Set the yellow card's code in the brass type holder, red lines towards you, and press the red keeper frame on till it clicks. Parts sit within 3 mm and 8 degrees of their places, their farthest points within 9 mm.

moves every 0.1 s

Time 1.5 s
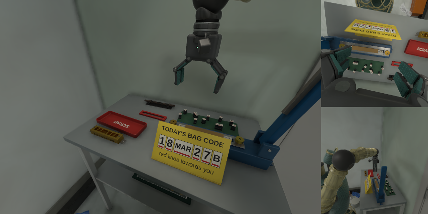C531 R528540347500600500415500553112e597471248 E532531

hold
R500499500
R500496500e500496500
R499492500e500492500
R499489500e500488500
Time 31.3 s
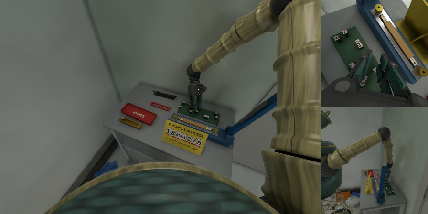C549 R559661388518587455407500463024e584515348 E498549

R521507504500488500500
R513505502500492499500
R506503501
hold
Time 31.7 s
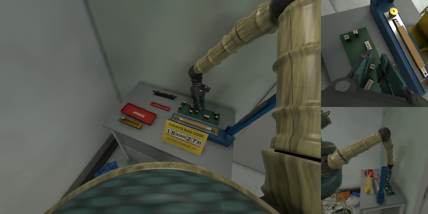C549 R564663389523587457411501454024e584516349 E498549

hold
hold
R498506499
R497512499500501500500
R498515499
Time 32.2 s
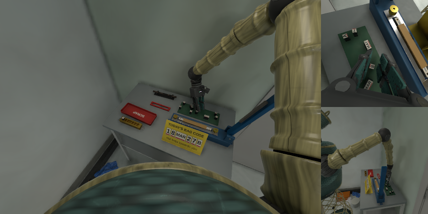C549 R564665389523587456411501455024e583517350 E498549

R499515499
R499515499
R499512500
R500508500
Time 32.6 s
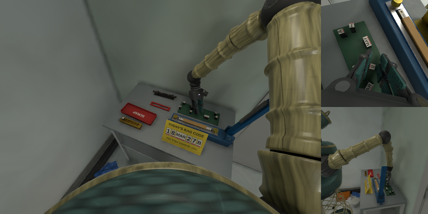C549 R563671388523587456411501455024e582522352 E498549

R500504499
hold
R500500500
R500500500500500500486
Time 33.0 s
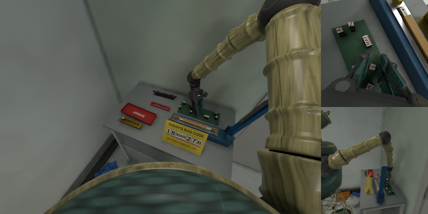C549 R563673388523587456411501455024e582522353 E498549

hold
hold
hold
hold
hold
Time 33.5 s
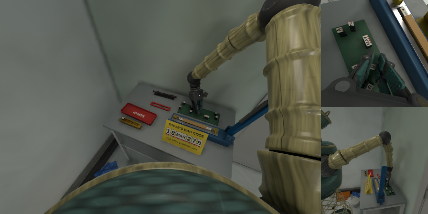C549 R564673388523587456411501455015e582522353 E498549

R499490500e505495496
R498480500500501500500
R494470498500503500500
R487466497500507500500
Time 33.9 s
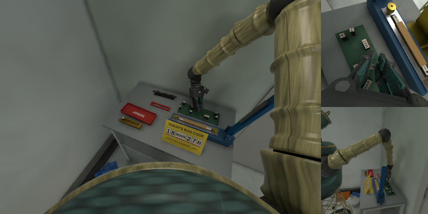C549 R562663388521587456409501458015e583517350 E498549

R477473496500512500500
R469484495499516501500
R466491494499518501500e497497499
R466492495500519500500e498497499
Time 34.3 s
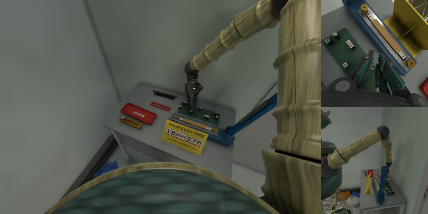C549 R551657386511587452403500477015e582512347 E498549

R466492494500519500500e496496499
R466492494500519501500
R466493495500519501500
R467493495500519501500
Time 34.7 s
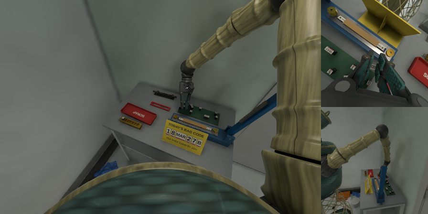C549 R534653383496587451400500509015e579510347 E498549

R466492495500519501500
R466492495500519500500
R466493495500519500500
R466494496500518501500e497496498
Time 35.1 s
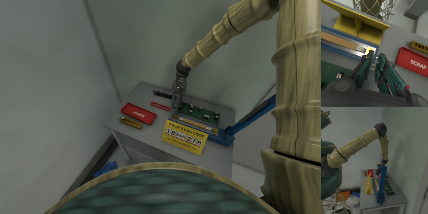C549 R520650381482587454407500536015e575506345 E498549

R466497496500518501500
R467501495500519501500
R466503495500519501500
R466504496500519500500
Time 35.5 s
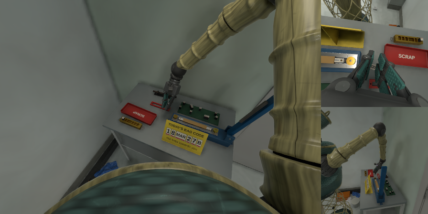C549 R505650379470587461421500561015e572505345 E498549

R466505496500518500500
R467505497500518501500
R467505497500519501500
R467505496500519500500
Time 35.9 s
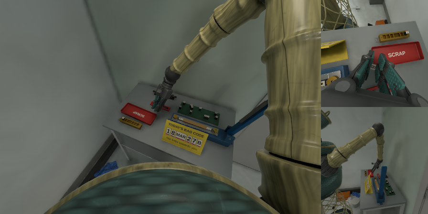C549 R492652378461587469437500578015e566505346 E498549

R466504496501519500500
R466504496501518500500
R467505496500518501500
R468505497500519501500
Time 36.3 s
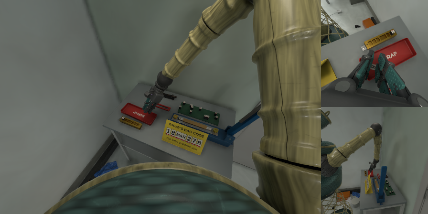C549 R476655376453587482465500594015e558504346 E498549

R468505497500519500500
R467504496501518500500
R467505496501518500500
R468505496500519500500
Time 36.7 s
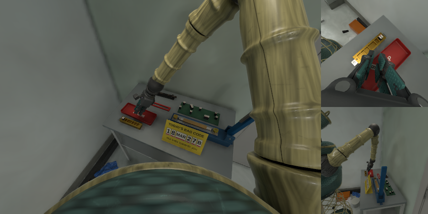C549 R464657375451587494488500599015e549505347 E498549

R468505497500519501500
R468505497500518501500
R468505496500518500500
R469505496501518500500
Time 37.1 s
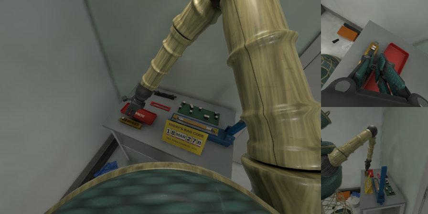C549 R448659373451587509519500598015e539507347 E498549

R471506496501517500500
R475507497500515500500
R482506498500511500500
R487505498500507501500e490507502
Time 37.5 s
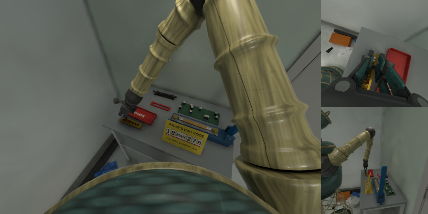C549 R438662372454587519538500592015e529510347 E498549

R494503500500504501500e496504502
Re500502501
R500499500
hold
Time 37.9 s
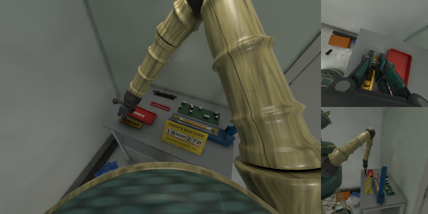C549 R437662372454586520541501591015e528511347 E498549

hold
hold
R501502500
R501505501
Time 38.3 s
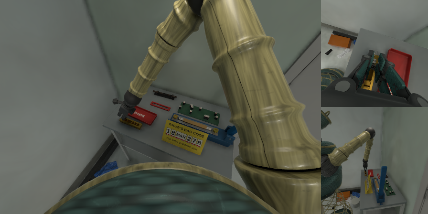C549 R438663372454587520540500591015e528511347 E498549

R501508501
R500509500
R500509499501500500500
R500509500
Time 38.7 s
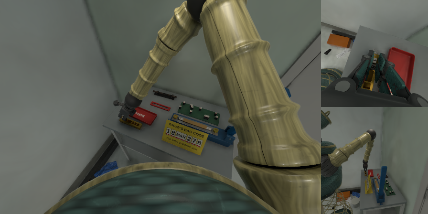C549 R438667372454586521540500591015e529515350 E498549

R500508500
R500507500
R500506500
R500505500
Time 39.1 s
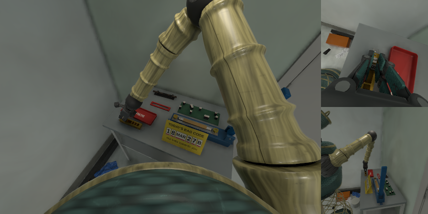C549 R438670372454586521540500591015e530518352 E498549

hold
hold
hold
hold
R500501499500500500510
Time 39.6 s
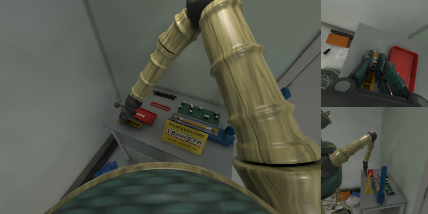C549 R438670372454586521540500591015e530519352 E498549

R500501499500500500509
hold
hold
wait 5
R501499500
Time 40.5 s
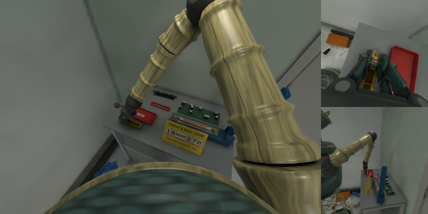C549 R438670372454586521540500591024e530519352 E498549

hold
R500500500
hold
R500498500
R501490500
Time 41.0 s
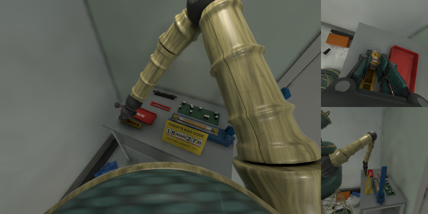C549 R438670372454586521540500591024e530519352 E498549

R503481501500501500500
R515475504500504500500
R529475508499507500500
R543484512499510500500
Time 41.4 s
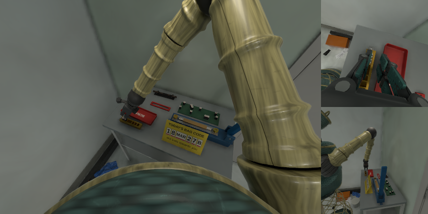C549 R443662374455586523544500590024e536509348 E498549

R551494515500512500500
R555499515500512500500
R555500514500512500500e547499501
R554500514500513500500e544500499
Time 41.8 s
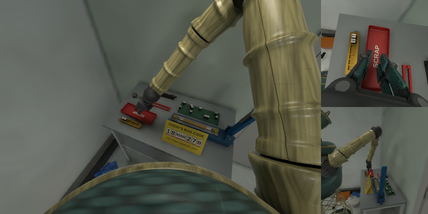C549 R464659380459586529559500581024e556508349 E498549

R554500515500514500500e544501498
R555501515500513499500e543502496
R554500515500512499500e541500493
R555500515500513500500e540500491
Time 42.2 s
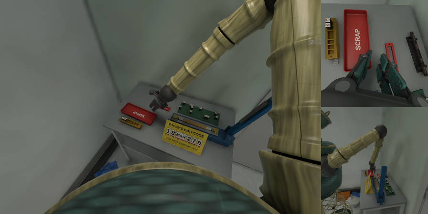C549 R491659387467586538575500566024e576509347 E498549

R554499514500513500500e538499490
R554500514500513499500
R554500515500513499500
R554500515500513500500
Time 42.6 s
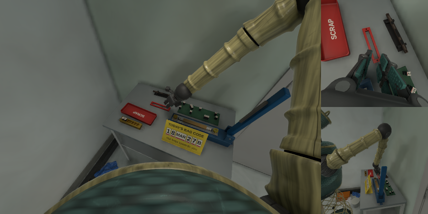C549 R515659394474586543586500550024e593509342 E498549

R555499514500513500500
R555499514500513499500e527498486
R554500515500513499500e523497487
R549502513500512500500e521501489
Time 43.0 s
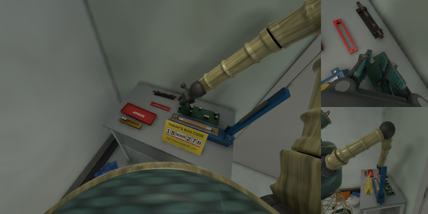C549 R536659399482586547594500535024e606509336 E498549

R543505511500511500500
R533506509500508499500
R520507506500505499500
R508504502
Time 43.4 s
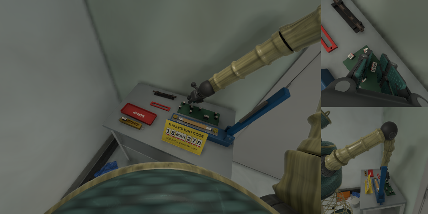C549 R553661404488586549598501522024e613512334 E498549

R502501500
hold
hold
hold
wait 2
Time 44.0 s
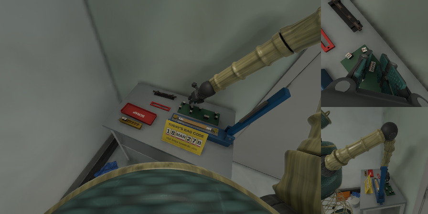C549 R555662404489586549598500521024e614512334 E498549

R498500500
hold
hold
hold
